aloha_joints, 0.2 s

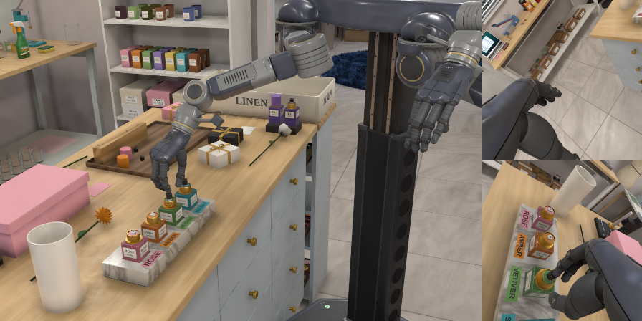R joints -46 94 109 88 -58 -48 -64, 597 -150 132, 3 1 -100, 100 7 3, 22, tips 15 28 124, 23 65 126, 6 65 126, -10 40 66, -22 39 60. L joints 92 79 -42 113 87 -102 14, 356 401 349, 0 0 -100, -100 0 0, 96, tips 15 12 123, 21 -106 124, 4 -106 125, -13 -107 122, -28 -104 102. Torso joints 687. Base. Camera 1259 902 737, -59 -70 -40, -75 66 -3
[1.604, 1.384, -0.739, 1.964, 1.520, -1.787, 0.237, 1.00, 0.015, 0.012, 0.123, 0.021, -0.106, 0.124, 0.004, -0.106, 0.125, -0.013, -0.107, 0.122, -0.028, -0.104, 0.102, -0.808, 1.632, 1.898, 1.531, -1.007, -0.839, -1.109, 0.23, 0.015, 0.028, 0.124, 0.023, 0.065, 0.126, 0.006, 0.065, 0.126, -0.010, 0.040, 0.066, -0.022, 0.039, 0.060, 0.687, 0.000, 0.000, 0.000]

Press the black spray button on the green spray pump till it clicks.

[1.605, 1.392, -0.729, 1.959, 1.529, -1.793, 0.236, 1.00, 0.015, 0.012, 0.123, 0.021, -0.106, 0.124, 0.004, -0.106, 0.125, -0.013, -0.107, 0.122, -0.028, -0.104, 0.102, -0.809, 1.667, 1.900, 1.529, -1.071, -0.832, -1.083, 0.23, 0.015, 0.028, 0.124, 0.023, 0.067, 0.127, 0.006, 0.065, 0.126, -0.010, 0.040, 0.065, -0.021, 0.039, 0.060, 0.684, 0.000, 0.000, 0.000]
